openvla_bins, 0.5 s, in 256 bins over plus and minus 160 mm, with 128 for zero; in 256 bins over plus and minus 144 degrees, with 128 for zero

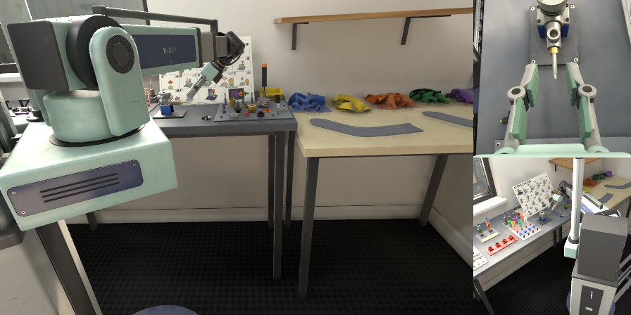R -170 -249 1042, -68 65 35, 4 -44 90, 33. Base. Camera 1161, -5 -90 -44

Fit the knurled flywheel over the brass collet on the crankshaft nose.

186 148 106 127 142 100 123 128 128 128
